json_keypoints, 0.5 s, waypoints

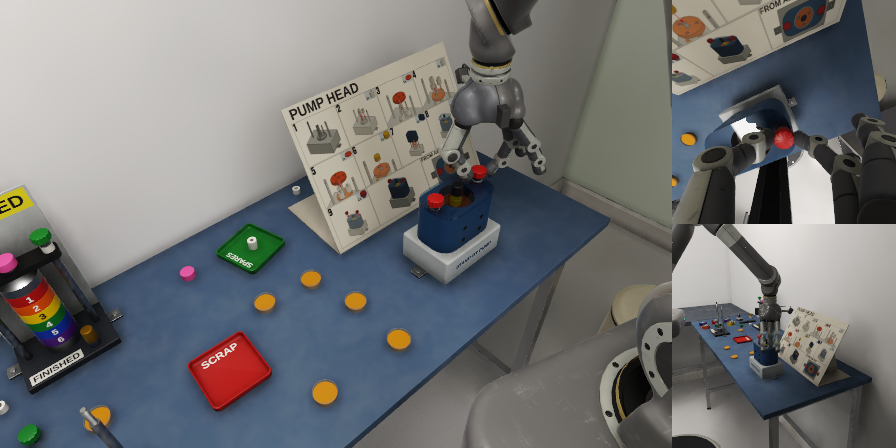R 558 -139 174, -1 -4 -100, -17 -98 4, 22, tips 0 -24 175, 30 96 176, 0 21 177, -30 99 175. Base. Camera -13 329 703, 70 -23 -68, -38 -92 -7
{"arm": {"points": [559.1, -135.0, 293.7, 561.7, -119.0, 173.0, 554.5, -159.9, 174.6], "thumb": [0.0, -23.5, 175.2], "index": [30.3, 96.5, 175.6], "middle": [0.0, 21.3, 177.3], "ring": [-30.3, 98.9, 174.9]}, "base": [0.0, 0.0, 0.000]}

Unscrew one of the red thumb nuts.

{"arm": {"points": [554.9, -136.7, 293.7, 547.4, -131.4, 173.3, 568.2, -147.6, 174.2], "thumb": [0.0, -11.0, 171.2], "index": [30.3, 94.4, 176.6], "middle": [0.0, 3.9, 170.9], "ring": [-30.3, 96.7, 175.4]}, "base": [-0.2, 0.0, 0.000]}
